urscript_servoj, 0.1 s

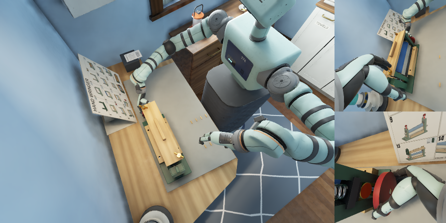R joints 63 34 -41 67 110 -74 88, 606 -43 73, -34 86 -38, 74 -1 -68, 81, tips 11 -13 102, 18 90 104, 3 88 106. L joints 67 101 -33 112 138 -80 18, 453 313 314, 0 -1 -100, -76 64 -1, 70, tips 13 2 105, 18 -81 106, 4 -81 106. Torso joints 216. Base. Camera 642 394 875, -14 -43 -89, -91 42 -6
servoj([1.0972, 0.5943, -0.7151, 1.1614, 1.9200, -1.2858, 1.5305]) # right
rq_move(0) # right
set_thumb([0.011, -0.013, 0.102]) # right
set_index([0.018, 0.090, 0.104]) # right
set_middle([0.003, 0.088, 0.106]) # right
servoj([1.1607, 1.7684, -0.5765, 1.9468, 2.4095, -1.4002, 0.3070]) # left
rq_move(32) # left
set_thumb([0.013, 0.002, 0.105]) # left
set_index([0.018, -0.081, 0.106]) # left
set_middle([0.004, -0.081, 0.106]) # left
set_torso([0.216])
set_base([0.000, 0.000, 0.0000])

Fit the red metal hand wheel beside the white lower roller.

servoj([1.0989, 0.5877, -0.7164, 1.1536, 1.9175, -1.2827, 1.5278]) # right
rq_move(23) # right
set_thumb([0.012, 0.011, 0.106]) # right
set_index([0.017, 0.073, 0.108]) # right
set_middle([0.004, 0.076, 0.107]) # right
rq_move(33) # left
set_index([0.018, -0.080, 0.106]) # left
set_base([0.000, 0.000, -0.0002])
